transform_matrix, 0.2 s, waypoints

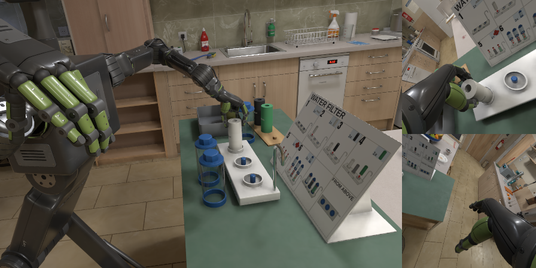R 308 -382 462, 0 0 -100, 100 0 0, 96, tips 15 -12 123, 21 106 124, 4 106 125, -13 107 122, -28 104 102. L 437 380 149, 1 0 -100, -93 -36 -1, 47, tips 16 -15 124, 24 -76 126, 7 -77 126, -10 -43 56, -22 -42 51. Base. Camera 543 -652 595, -21 88 -42, 98 19 -9
right matrix: 0.000 1.000 -0.001 0.308 1.000 0.000 0.001 -0.382 0.001 -0.001 -1.000 0.462; gripper: 0.096; thumb: 0.015 -0.012 0.123; index: 0.021 0.106 0.124; middle: 0.004 0.106 0.125; ring: -0.013 0.107 0.122; little: -0.028 0.104 0.102
left matrix: 0.356 -0.934 0.012 0.437 -0.934 -0.356 -0.002 0.380 0.006 -0.010 -1.000 0.149; gripper: 0.047; thumb: 0.016 -0.015 0.124; index: 0.024 -0.076 0.126; middle: 0.007 -0.077 0.126; ring: -0.010 -0.043 0.056; little: -0.022 -0.042 0.051
base: 0.000 0.000 0.000

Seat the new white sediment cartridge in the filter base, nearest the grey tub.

left gripper: 0.057; thumb: 0.016 -0.006 0.124; index: 0.024 -0.086 0.125; middle: 0.006 -0.086 0.125; ring: -0.010 -0.043 0.057; little: -0.021 -0.041 0.052
